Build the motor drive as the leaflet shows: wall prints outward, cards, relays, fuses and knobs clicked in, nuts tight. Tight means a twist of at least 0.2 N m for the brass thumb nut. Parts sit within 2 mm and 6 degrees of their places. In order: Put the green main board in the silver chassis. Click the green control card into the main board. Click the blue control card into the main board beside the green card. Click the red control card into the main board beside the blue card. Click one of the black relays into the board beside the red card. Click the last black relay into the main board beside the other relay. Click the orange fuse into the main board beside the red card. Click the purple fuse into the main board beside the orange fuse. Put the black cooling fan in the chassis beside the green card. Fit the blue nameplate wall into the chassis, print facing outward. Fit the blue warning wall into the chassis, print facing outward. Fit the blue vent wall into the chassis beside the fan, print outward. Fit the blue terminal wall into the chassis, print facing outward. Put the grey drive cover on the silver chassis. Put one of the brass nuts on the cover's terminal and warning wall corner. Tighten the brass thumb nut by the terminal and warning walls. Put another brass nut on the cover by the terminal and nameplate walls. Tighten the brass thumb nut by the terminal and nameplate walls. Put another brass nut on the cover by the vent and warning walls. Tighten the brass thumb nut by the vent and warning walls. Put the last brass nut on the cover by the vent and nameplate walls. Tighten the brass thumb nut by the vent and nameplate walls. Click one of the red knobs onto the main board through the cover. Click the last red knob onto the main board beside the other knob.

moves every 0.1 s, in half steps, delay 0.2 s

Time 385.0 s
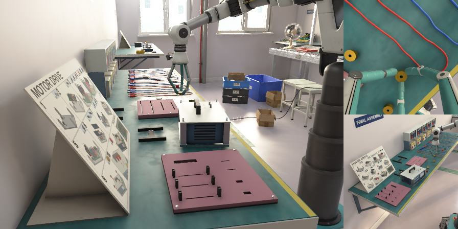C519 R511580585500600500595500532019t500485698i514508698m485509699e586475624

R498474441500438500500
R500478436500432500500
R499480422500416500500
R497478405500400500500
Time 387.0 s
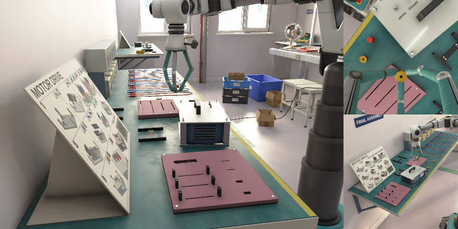C519 R505558500500600500408500460019t500485698i514508698m485509699e547476578

R501508468500464500500
R502516476498474501500
R503514484
R502506493501494502500
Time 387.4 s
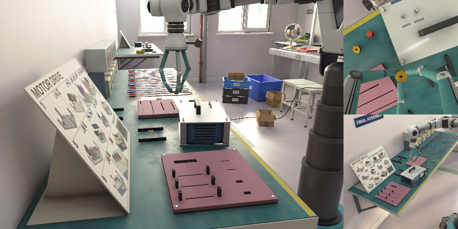C519 R504557492500600500425500434019t500485699i514508698m485509699e544476571

R502500499501498502500
hold
hold
R514496497
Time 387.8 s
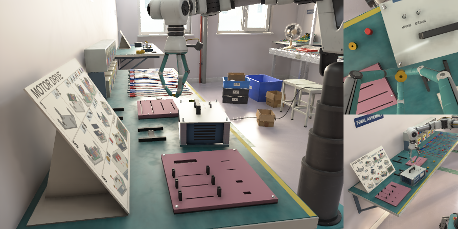C519 R504559490499600499429499429019t500485699i514508698m485509699e544477570

R525498493502500499500
R529500492
R525502493
R515504494
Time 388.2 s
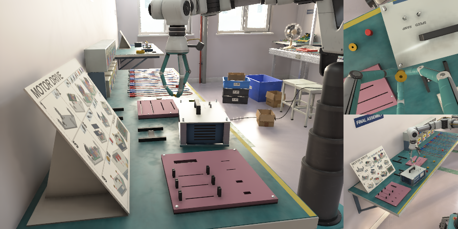C519 R506559490499600499429499429019t500485699i514508698m485509699e544477570

R509508497
R506510498
R504510499
R502508499
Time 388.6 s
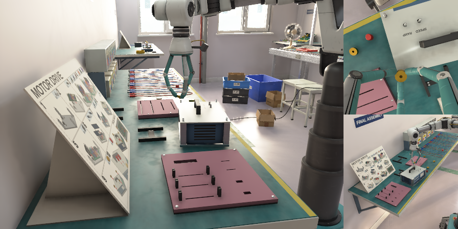C519 R509560489500600500430500429019t500485699i514508698m485509699e544478570

R502508499
hold
hold
hold
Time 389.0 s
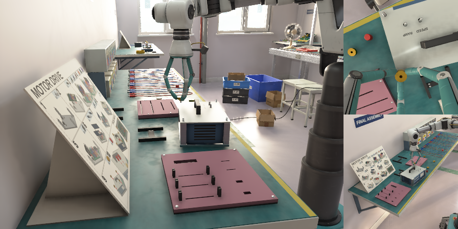C519 R509562489500600500429500429019t500485699i514508698m485509699e544478570

hold
R504500499500512500500t500510497i485494495m516491494
R504504499500530500500
R503502497500570500500
R501500497500606500500
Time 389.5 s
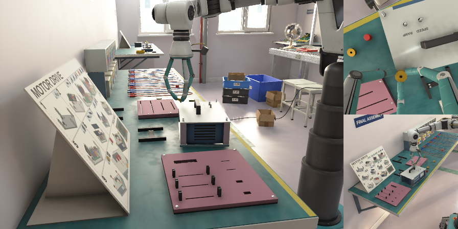C519 R509563489500600500428500430019t500485699i514508698m485508699e544479570

R501500497500632500500t500512496i482492493m519489492
R501500497500642500500
R501500497500646500500t500514495i480491492m521488491
R501500497500646500500t500515495i477490491m523486490
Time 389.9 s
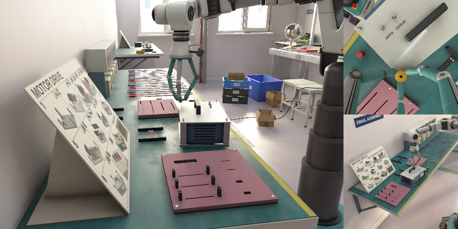C519 R509563489500600500403500476019t500485699i514508698m486509699e544480570

R501500497500646500500
R501500497500646500500
R501500497500648500500
R500500500500648500500e501502502
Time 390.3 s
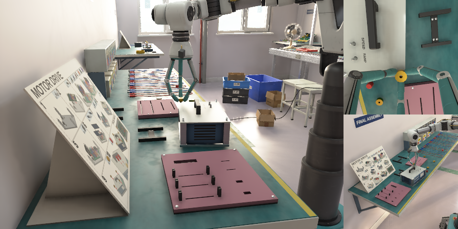C519 R509563489500600500419500559019t500485698i514508698m486509698e545482569

R500500500500646500500
R500500500500646500500
R502500499501646502500
R502500499501648502500
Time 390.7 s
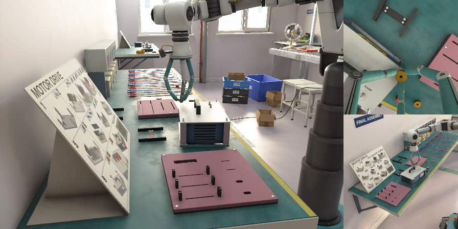C519 R509563489501600500494500600019t500485698i514508698m486509698e545483569

R502500499500648500500
R502500499500646500500
R503500501500646500500i476491491m523485490
R502500499500646500500
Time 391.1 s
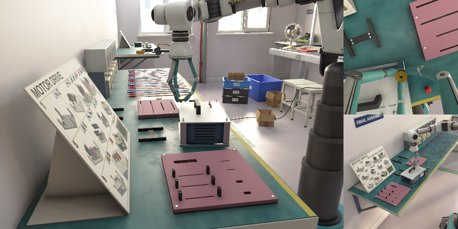C519 R508564489500600500573500568019t500485698i514508698m486509698e545484569

R503500501500646500500
R504500499500646500500
R504500499500648500500
R504500499500648500500
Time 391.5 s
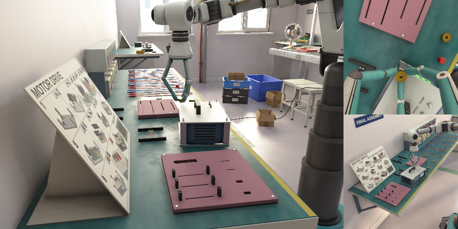C519 R508564489500600500599500488019t500485698i514508698m486509698e546486570

R504500499500646500500
R504500499502646499500
R503500497502646499500
R503500497500640500500
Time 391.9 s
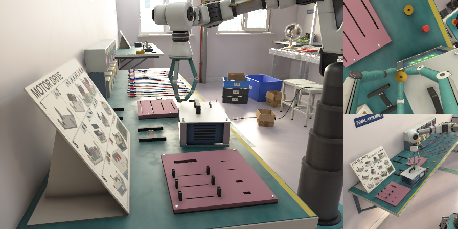C519 R509564489500600500554500416019t500485698i513508698m486508698e546489570

R504500499500598500500
R502500499500552500500
hold
hold
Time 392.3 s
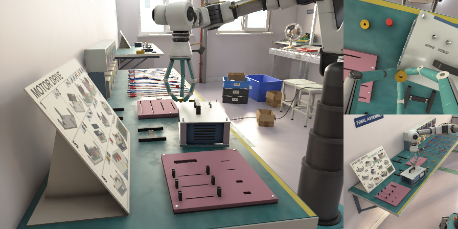C519 R509564489500600500478500402019t500485698i513508698m485508698e547491569

hold
R502498499500496500500t500511497i482493494m518489493
R502498499500486500500t500504499i494498498m506496498
R502498499500448500500t500499500i501500500m499500500
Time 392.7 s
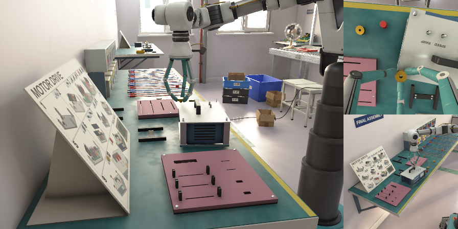C519 R509564489501600500470500405019t500485698i513508698m485508698e547492569

R502498499501406502500t500499500i501500500m499501500
R500498500500376500500t500498500i502500500m499501500
R499498498500364500500t500498500i502501500m499502500e497480503
R501496497500362500500t500497500i503501500m498502500
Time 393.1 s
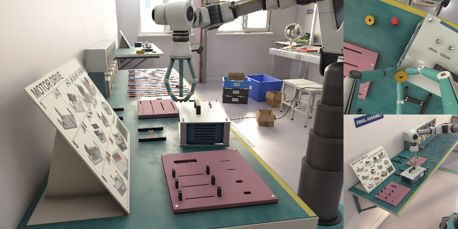C519 R509564489500600500505500400023t500483699i515509699m483509699e547491569

R501496497500360500500
R502498499500360500500t500498500
R502498499500360500500t500498500i502501500m499501500
R501498497500360500500t500497500
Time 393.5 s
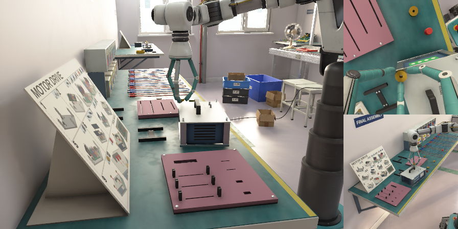C519 R509564489501600500577500436029t500480699i518510699m481511699e546488569

R501496497500360500500t500498501i502501501
R503496497500360500500m499500501
R503496497498362501500
R503498497498362501500t500499500m499500500
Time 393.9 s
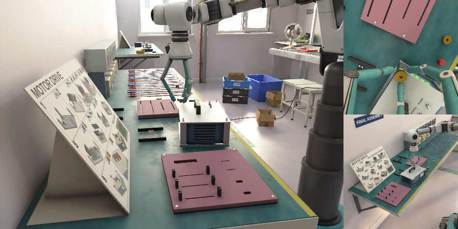C519 R508564489501600501599499514033t500477699i520512699m480511699e546486569

R503498497500362500500
R503498497500360500500
R503498497500360500500
R504498499500360500500
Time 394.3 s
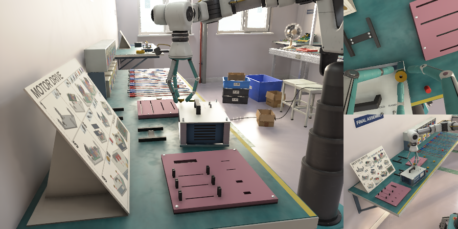C519 R508564489500600500556500583034t500476700i520512700m480511699e545484569

R504498499500360500500
R504496499500360500500
R504496499500360500500
R504498499500362500500
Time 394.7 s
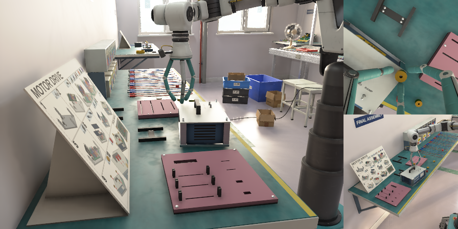C519 R509564489500600500476500597035t500476700i520512700m479511699e545483569

R504498500500362500500
R504498499500360500500
R504496499500360500500
R504496499500360500500
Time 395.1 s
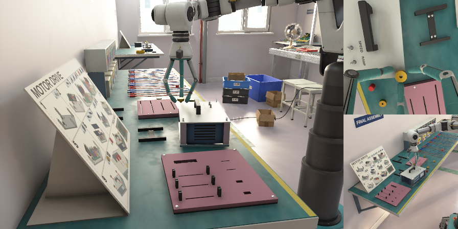C519 R509564489500600501412500548035t500476700i520512700m479511699e545482569

R503498501500362500500
R503498501500360500500e500488504
R503498501500368500500
R502496499500406500500
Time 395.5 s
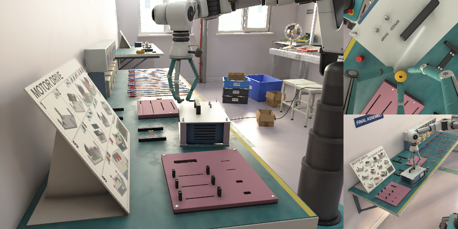C519 R509564489500600500406500467035t500476700i520512700m479511699e544481569

hold
hold
R504498499
hold
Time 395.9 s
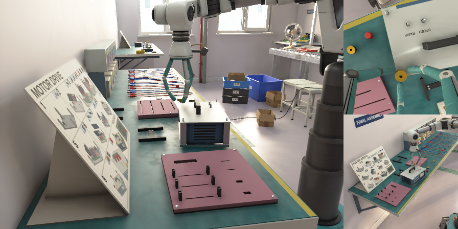C519 R509563489500600500434500425035t500476700i520512700m479511699e544479570

Rt500503500i497498500m502499500
R504498499500502500500t500505500i495497500m504498500
R503498497500506500500t500505500
R503498497500518500500t500505500i496498500m504498500
R501498497500534500500t500501500i499500500m500501500
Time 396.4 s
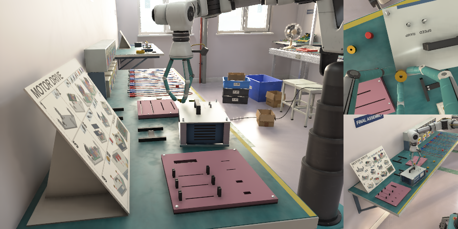C519 R509564489500600500434500425028t500480700i517510700m482510699e544479570

R502498499500570500500t500506498i493496497m507496498
R501498497500608500500t500510496i487493495m512493496
R501498497500634500500t500508497i489494496m510494497
R502496499500644500500t500509498i486494496m511492496
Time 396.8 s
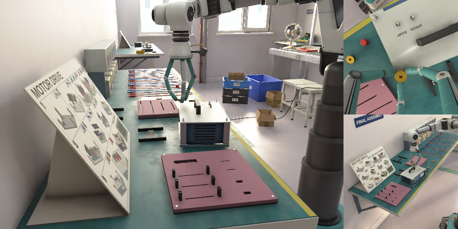C519 R509564489500600500416500446021t500483699i515507699m485510699e544479570

R502496499500646500500t500510497i484494495m514490495
R502496499500648500500t500511496i483494494m515490494
R502496499500648500500t500511496
R502496499500648500500t500510497m514490495
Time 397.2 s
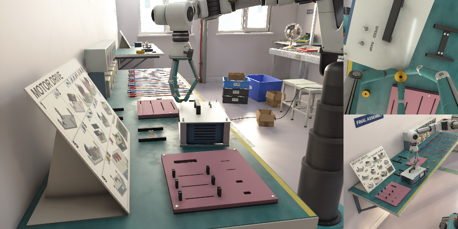C519 R509564489500600500404500527019t500484699i514506699m486509699e545481570

R502496499500648500500m514489494
R504496499502648499500e500502500
R504496500502648499500
R504496499502646499500i482495494
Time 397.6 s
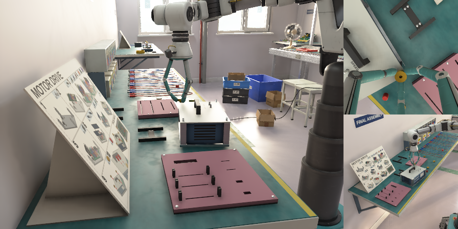C519 R508564489500600500460500592019t500485698i514506699m486509699e545483570

R504496499501646502500t500513496i480494493m517488493
R504496499501648502500t500515495i477493491m519486492
R504496499501648502500t500516494i475491490m521485490
R504496499500648500500
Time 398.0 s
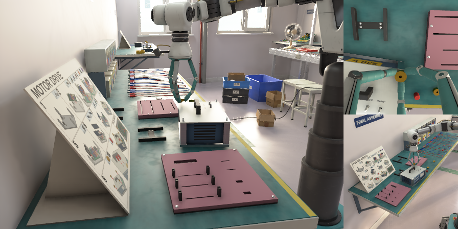C519 R508564489500600500545500589019t500485698i514507699m486509699e545483569

R506496498500648500500t500515495i476491491
R506496498500648500500t500515495i476491490m522485490
R506496498500646500500
R505496496500646500500
